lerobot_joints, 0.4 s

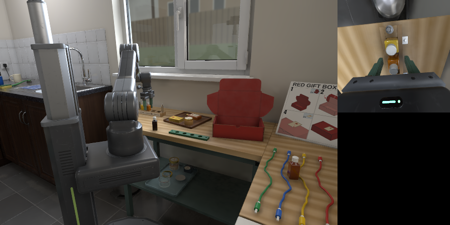R joints -76 69 41 0 70 -54, 298 670 810, 0 0 -100, 77 64 0, 61. Torso joints 423. Base. Camera -2 -811 1208, 28 92 -28, 95 -31 -3
{"j1.pos": -75.6, "j2.pos": 69.1, "j3.pos": 40.6, "j4.pos": 0.1, "j5.pos": 70.1, "j6.pos": -54.0, "grip.pos": 55, "t1.pos": 423.3, "forward.pos": 0.0, "left.pos": 0.0, "turn_left.pos": 0.0}

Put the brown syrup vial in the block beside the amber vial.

{"j1.pos": -75.6, "j2.pos": 68.0, "j3.pos": 40.5, "j4.pos": 0.2, "j5.pos": 71.4, "j6.pos": -54.0, "grip.pos": 55, "t1.pos": 423.3, "forward.pos": 0.0, "left.pos": -0.1, "turn_left.pos": 0.0}
